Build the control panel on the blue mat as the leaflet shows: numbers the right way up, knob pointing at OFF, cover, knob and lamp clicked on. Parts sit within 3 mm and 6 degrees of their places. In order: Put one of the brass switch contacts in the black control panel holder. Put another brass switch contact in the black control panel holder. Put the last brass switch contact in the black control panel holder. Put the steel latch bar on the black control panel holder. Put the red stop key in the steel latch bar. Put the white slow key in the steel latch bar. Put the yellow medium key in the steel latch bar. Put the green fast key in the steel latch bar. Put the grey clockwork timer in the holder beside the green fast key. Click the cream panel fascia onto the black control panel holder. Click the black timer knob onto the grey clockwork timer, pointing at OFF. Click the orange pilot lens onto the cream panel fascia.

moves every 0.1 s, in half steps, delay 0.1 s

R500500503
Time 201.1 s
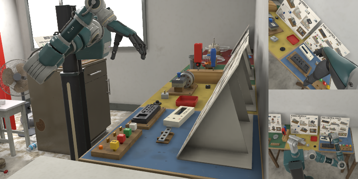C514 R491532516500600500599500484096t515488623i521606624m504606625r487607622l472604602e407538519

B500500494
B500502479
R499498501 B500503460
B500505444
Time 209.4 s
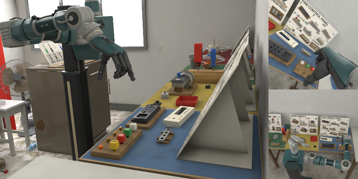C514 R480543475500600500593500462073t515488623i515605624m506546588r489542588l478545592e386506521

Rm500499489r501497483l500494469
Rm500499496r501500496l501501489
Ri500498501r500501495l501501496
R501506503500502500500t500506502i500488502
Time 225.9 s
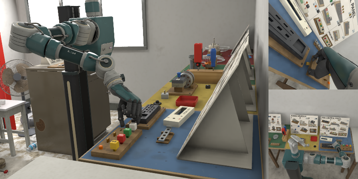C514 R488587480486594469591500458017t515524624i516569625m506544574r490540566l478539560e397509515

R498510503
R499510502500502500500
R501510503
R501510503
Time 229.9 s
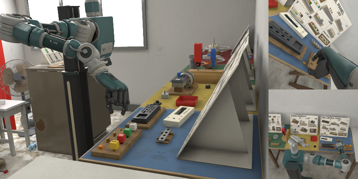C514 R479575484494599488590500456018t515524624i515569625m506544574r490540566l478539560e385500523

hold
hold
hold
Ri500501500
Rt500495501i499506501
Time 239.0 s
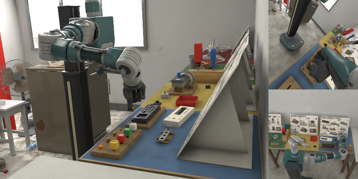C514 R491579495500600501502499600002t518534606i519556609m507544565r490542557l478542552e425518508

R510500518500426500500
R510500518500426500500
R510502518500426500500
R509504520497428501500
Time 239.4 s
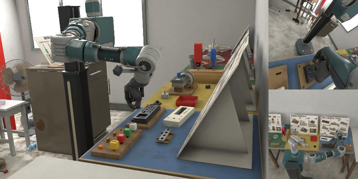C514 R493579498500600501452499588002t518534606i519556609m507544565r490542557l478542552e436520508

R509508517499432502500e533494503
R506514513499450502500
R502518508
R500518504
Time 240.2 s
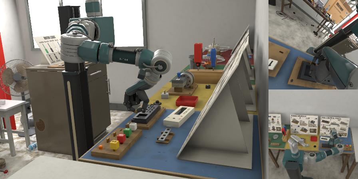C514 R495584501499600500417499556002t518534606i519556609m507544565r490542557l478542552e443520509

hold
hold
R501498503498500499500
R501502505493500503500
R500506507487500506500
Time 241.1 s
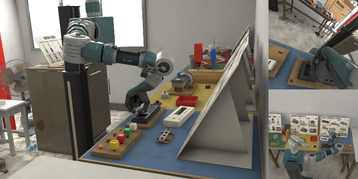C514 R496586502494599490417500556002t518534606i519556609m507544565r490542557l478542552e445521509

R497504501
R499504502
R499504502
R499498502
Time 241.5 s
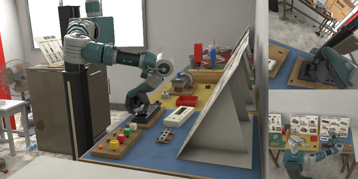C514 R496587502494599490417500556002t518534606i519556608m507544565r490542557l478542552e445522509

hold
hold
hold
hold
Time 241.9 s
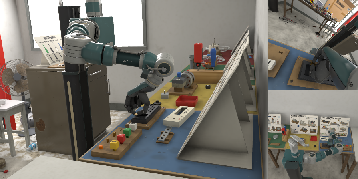C514 R496587502494599490417500556002t518534606i519556608m507544565r490542557l478542552e445522509

hold
Rt501503499i501496498
R500500504t500501499i500499499
Rt500499500i500501500
hold
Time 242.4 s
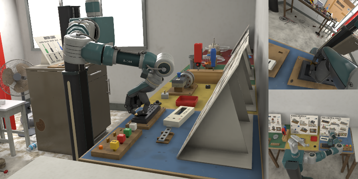C514 R496587502494599490417500556002t518534607i519556608m507544565r490542557l478542552e445522509

Rt500497500i500502500
Rt500497500i500504500
Rt500494501i499509500m500499505r500499502l501498503
Rt500497500i499507500m500500506r500497504l500499503
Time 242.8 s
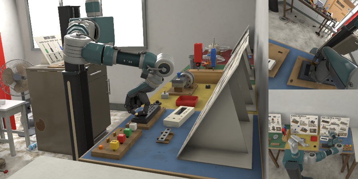C514 R496587502494599490417500556006t518531606i519559608m507544565r490542557l478542552e445522509

Rm500500506r500498506l501497504
Rm500500505l500499505
Rr500501503
Rr500500502
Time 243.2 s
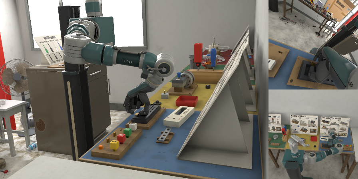C514 R496587502494599490417500556012t518528606i518566608m507544572r490540563l479539557e445522509

Rm500500501r500500502
hold
hold
R499482502
R499468502e497478498
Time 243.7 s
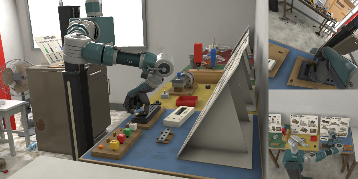C514 R496587502494599490417500556012t518528606i518566608m507543574r490540565l478539559e445522509

R498458503e495472497
R498462503e499474497
R499474502e498486499
R499488502e500494500
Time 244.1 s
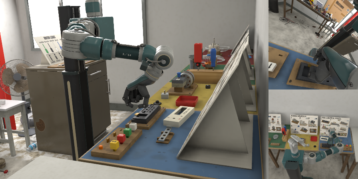C514 R496579502494599490417501556012t518528606i518566608m507543574r490540565l478539559e445517508

Re504502500
hold
hold
hold
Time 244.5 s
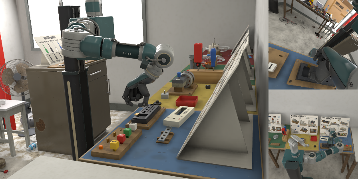C514 R496579502494599490417500556012t518528606i518566608m507543574r490540565l478539559e445517508

Rt500499501i499501501
Rt500493509i498509510
Rt501480517i497524517
Rt500470516i498532514
Rt499470508i500526505
Rt498478501i501516499
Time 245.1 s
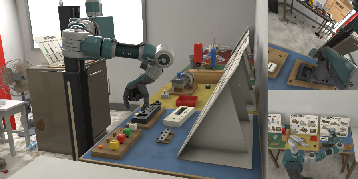C514 R496579502494599490417500556042t518510623i514589625m507543574r490540565l478539559e445517508

Rt497489498
Rt498495499i500504499
hold
R499498502501506498500t500508501i500491501
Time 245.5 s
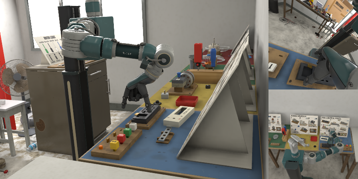C514 R496579502494599490417500556071t516489623i515605624m507543574r490540565l478539559e445517508

R499494502505526496500t500514502i500488502
R497490501510546492500t500515501i500489501
R497490501513562487500t500512500i500490500
R497492501512568484500t500510500i500488500
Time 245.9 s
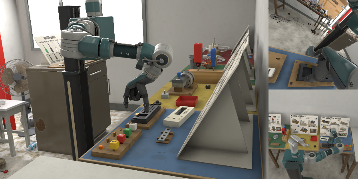C514 R496578502495600494427500568054t515500625i515595625m507543574r490540565l478539559e443517508

R496494502511572481500t500512500i500488500
R497494505510572480500t500512500i500488500
R497496505506572478500t500510500i500488500
R496496507504570477500t500509500i500488500
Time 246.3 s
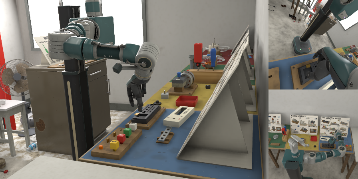C514 R496577502506600501468501595033t515514625i515580625m507543574r490540565l478539559e431517508

R496498507502570478500t500509500i500489500
R498496508499572478500t500509500i500495500
R498498508497572477500t500504500i500496500
R497498510495572478500t500500499
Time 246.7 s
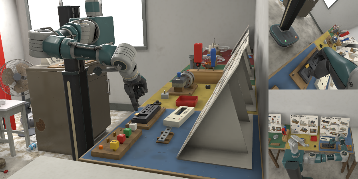C514 R496577502520598496517501599016t515525625i515567626m507543574r490540565l478539559e413514510

R498500511492572479500t500508497i501489497m500500499r500500499
R500500512488570481500t500502500i500498500m499500500r500500501e426478530
R500500512486568485500t500509498i501493498m500500499r500500499l501500499e439482529
R501500510486564485500t501513496i502489496m500500497r500500497l501500497e452484525
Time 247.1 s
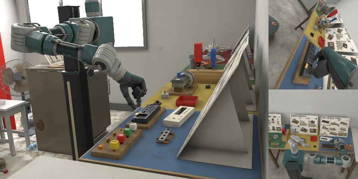C514 R496577503526594478562501578007t515531623i516560624m506543573r491540565l478539559e396509515

R503498511487556487500t499498501i499504501m500500501r500500501l500500501
R503500511487546490500t499493502
R503498511488542493500t499490503r500500502l500500502
R504498509490542494500
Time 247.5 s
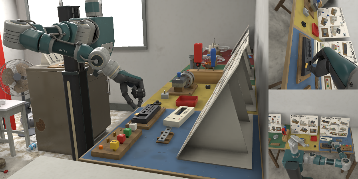C514 R496577503521589459588501548005t515533623i516561625m506543574r491540565l479539559e390506519

R505500508489544496500
R506498506486546496500
R507498504483550497500
R507498504482560499500
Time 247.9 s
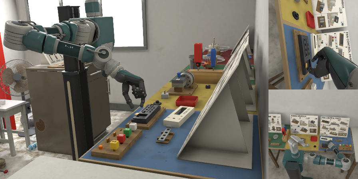C514 R496577504510585448598501520011t515528624i515565626m506543574r491540566l479539559e391508518

R508500502479568499500
R511500502477572503500
R510502503478568505500e624538465
R508502502481560508500e619530476
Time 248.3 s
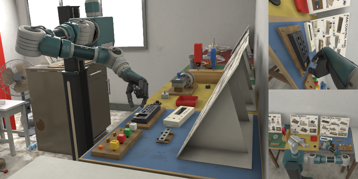C514 R497576503485577438597500477011t515528624i515565626m506543574r491540566l479539559e407514512

R503506502487544506500
R499516502492524505500
R496520502
R497516501
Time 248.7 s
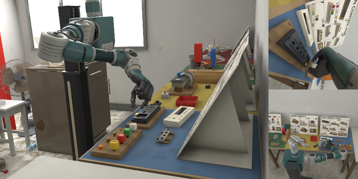C514 R498578504463571440585500448011t515528624i515565626m506543574r491540566l479539559e424519508

R499508502
R501504503
hold
hold
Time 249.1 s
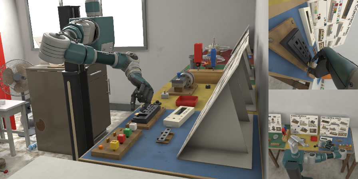C514 R497580504463570440585500447011t515528624i515565626m506543574r491540566l479539559e425519508

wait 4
R499500502
R498504499
R499508497501502498500
R499508497
R500508500
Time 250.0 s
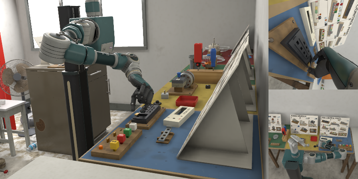C514 R497581503462571440585500447011t515528624i515565626m506543574r491540566l479539559e425520508

R499510502
R498512503
R498510503
R501506503
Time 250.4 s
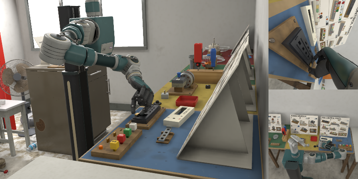C514 R497584503462571440585500447011t515528624i515565626m506543574r491540566l479539559e426521508

R501502503
hold
hold
Rt500503500i500497500
Rt500505500i500494500
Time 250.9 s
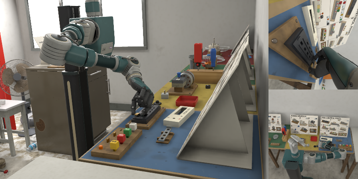C514 R497585503462571440585500447011t515528624i515565626m506543574r491540566l479539559e426521508

Rt500505500
Rt500505500i501494500
Rt500504500i501494500
Rt500502500i501494500
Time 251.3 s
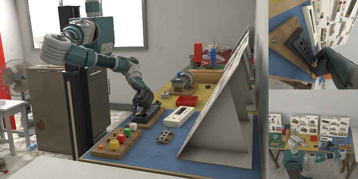C514 R497585503462571440585500447003t515533625i516558626m506543574r491540566l479539559e426521508

Rt501503499i501495498m500500499
Rt501507498i501493497m500500497r499500497l500500498
Ri501495497
Rt501510498i501493498m500500497r500500497l501500497
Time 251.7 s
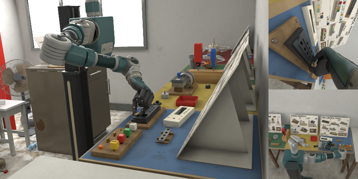C514 R497585503462571440585500447002t515533625i516556626m506543573r490540564l479539558e426521508

Rm500500497r500500497
Rt501508498i501492498m500500497l501501498
Rm500500497r500500497l500500498
hold
R499492502m500500497r500501498l500501498
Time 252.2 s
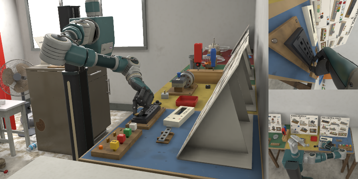C514 R497585503462571440585500447001t515534625i516557626m506544569r490540561l479540555e426521508

R499478502
R501466503504504498500
R502464504512514491500t501508498m500501499r500501499
R506468506522526483500
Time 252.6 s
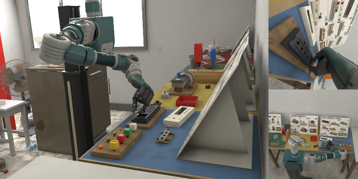C514 R497581503462572441584500446001t515534625i516557626m506544566r490541559l479541553e425520508

R509476508532538475500
R513482510536544468500
R512486512536546463500
R511488513533546461500
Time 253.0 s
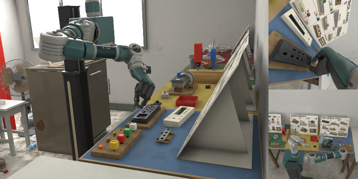C514 R499577505465587465569499428002t515534625i516557626m506545565r490541558l479541553e424518508

R511490516530546457500
R511494516527546455500
R510496518522546452500
R509496520518546450500
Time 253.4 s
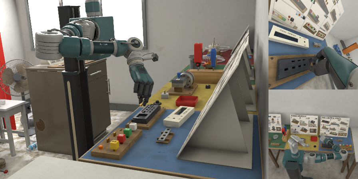C514 R503576509486599493543500410002t515534625i516557626m506545565r490541558l479541553e420517508

R510498522514546450500
R510500522509546450500
R509504524508546449500
R509504524503546448500
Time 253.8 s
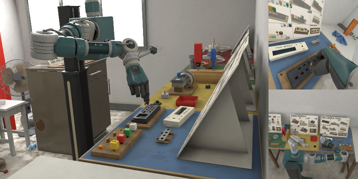C514 R506575512520598501512499401002t515534625i516557626m506545565r490541558l479541553e416517509

R511506525499546448500e518510497
R511508528494546448500
R512510526490546447500
R509516524489540456500
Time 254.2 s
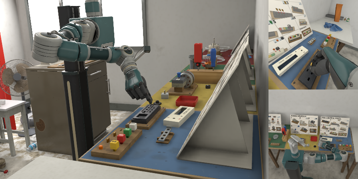C514 R510576516553584489480499402002t515534625i516557626m506545565r490541558l479541553e420519509

R507518516492524474500
R504516509497510489500
R501510503499504497500
R498506503
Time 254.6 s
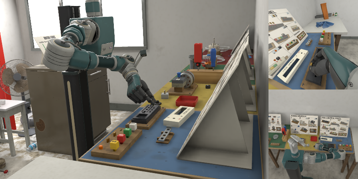C514 R512579519565571473462500407002t515534625i516557626m506545565r490541558l479541553e428526509

R499502502
hold
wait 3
R501500503499500502500
R501500503502502508500
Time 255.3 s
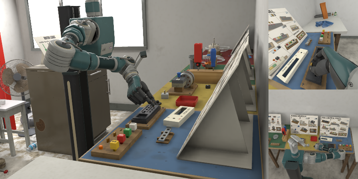C514 R512580519565571473462500408002t515534625i516557626m506545565r490541558l479541553e429527509

R503502502503506514500
R503502502504506516500
R502504504503506514500t502509498
R499504502
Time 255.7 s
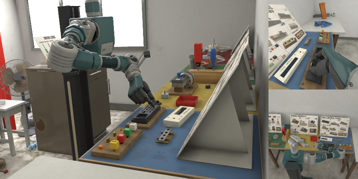C514 R512581519559576473459499409002t515534625i516557626m506545565r490541558l479541553e432527509

R499506502
R499510502
R499498502
hold
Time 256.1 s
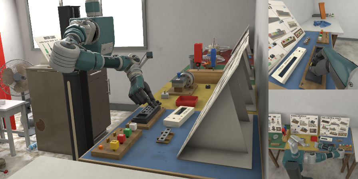C514 R512583519556578473458498409002t516534625i516557626m506545565r490541558l479541553e433528509

hold
hold
hold
hold
R499496502
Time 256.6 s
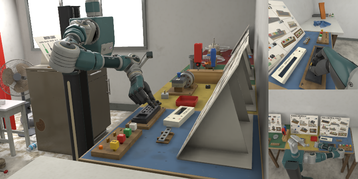C514 R512582519556578473458499409002t516534625i516557626m506545565r490541558l479541553e433528509

R498494503
R498494503
R501494503
R501496503
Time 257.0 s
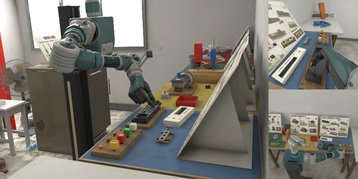C514 R512581519556578472458498409002t516534625i516557626m506545565r490541558l479541553e433528509

hold
Rt500509497
hold
hold
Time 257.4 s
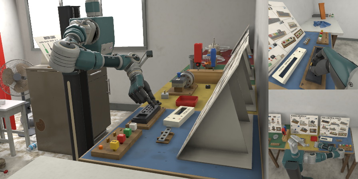C514 R512581519556578472458498409002t516535625i516557626m506545565r490541558l479541553e433528509

R499500502499498497500
R496502502497494493500
R495504504495490490500
R495504504494488487500
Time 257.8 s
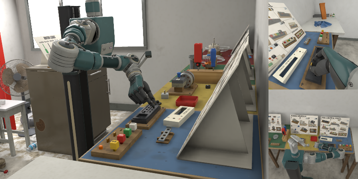C514 R512581519559576473460498408002t515535625i516557626m506545565r490541558l479541553e432528509

R496504502495492490500
R496506502497496493500
R500508504
R499510502
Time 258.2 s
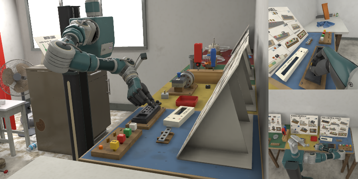C514 R512582519564572474465498407002t515535625i516557626m506545565r490541558l479541553e429528509

R499506502
R499498502
hold
hold
